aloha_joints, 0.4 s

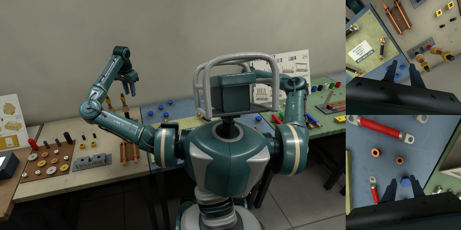R joints 108 20 -121 61 -63 78 -16, 591 -166 63, 0 0 -100, 76 -64 0, 36. L joints 153 72 -124 92 109 -116 -7, 371 449 268, 0 -1 -100, 43 90 -1, 33. Torso joints 270. Base. Camera -497 92 822, 78 13 -62, 12 -99 -6
[2.668, 1.248, -2.171, 1.598, 1.910, -2.018, -0.120, 0.30, 1.879, 0.341, -2.106, 1.063, -1.098, 1.364, -0.279, 0.33, 0.270, 0.000, 0.000, 0.000]

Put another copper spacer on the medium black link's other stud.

[2.666, 1.249, -2.170, 1.600, 1.910, -2.018, -0.119, 0.30, 1.782, 0.189, -2.087, 0.828, -1.089, 1.375, -0.309, 0.33, 0.270, 0.000, 0.000, 0.000]
